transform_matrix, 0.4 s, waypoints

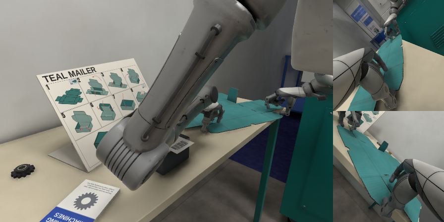R 453 -338 16, 33 17 -93, 74 56 37, 28, tips 15 20 122, 17 81 123, 7 47 80, -11 43 72. L 456 10 15, 17 -29 -94, -23 92 -32, 33, tips 14 -15 122, 16 -81 123, 7 -47 80, -11 -43 71. Base. Camera -145 513 372, 84 -41 -36, -44 -90 -1
right matrix: -0.582 0.741 0.334 0.453 0.811 0.560 0.171 -0.338 -0.060 0.370 -0.927 0.016; gripper: 0.028; thumb: 0.015 0.020 0.122; index: 0.017 0.081 0.123; middle: 0.007 0.047 0.080; ring: -0.011 0.043 0.072
left matrix: -0.959 -0.227 0.167 0.456 -0.268 0.919 -0.288 0.010 -0.088 -0.322 -0.943 0.015; gripper: 0.033; thumb: 0.014 -0.015 0.122; index: 0.016 -0.081 0.123; middle: 0.007 -0.047 0.080; ring: -0.011 -0.043 0.071
base: 0.000 0.000 0.000

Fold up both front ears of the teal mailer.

right matrix: -0.581 0.764 0.281 0.454 0.812 0.567 0.139 -0.337 -0.053 0.309 -0.950 0.020; gripper: 0.029; thumb: 0.015 0.019 0.124; index: 0.016 0.081 0.123; middle: 0.007 0.047 0.081; ring: -0.011 0.043 0.071
left matrix: -0.959 -0.243 0.145 0.455 -0.272 0.932 -0.239 0.006 -0.077 -0.269 -0.960 0.018; gripper: 0.020; thumb: 0.016 -0.029 0.122; middle: 0.007 -0.047 0.081; ring: -0.011 -0.044 0.072
